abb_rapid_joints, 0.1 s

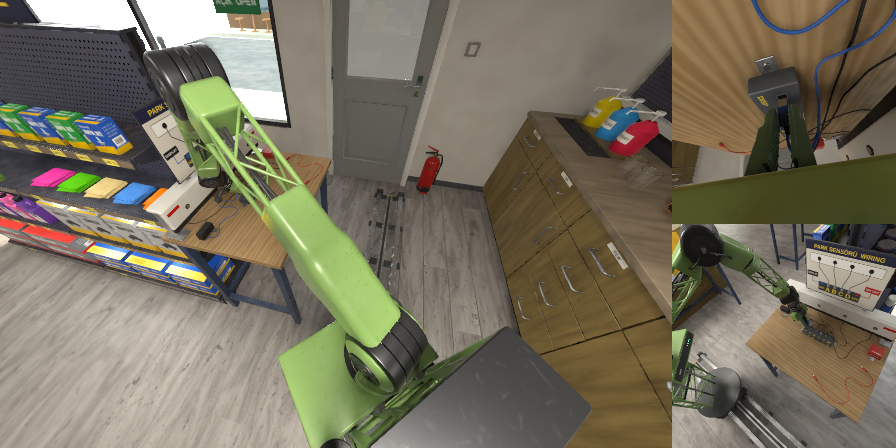R joints -15 53 96 -66 29 118, 975 129 906, 37 -36 -86, 71 71 0, 14. Torso joints 734. Base. Camera 7 156 1652, 56 -33 -76, -51 -86 0
MoveAbsJ [-14.6,53.5,96.4,-65.7,29.1,118.2], vmax, fine, tool0;
g_MoveTo 13.7;
Set_torso [734.2];
Set_base [0.0,0.0,0.0];

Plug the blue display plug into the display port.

MoveAbsJ [-14.6,53.9,96.5,-66.7,28.7,119.4], vmax, fine, tool0;
g_MoveTo 0.0;
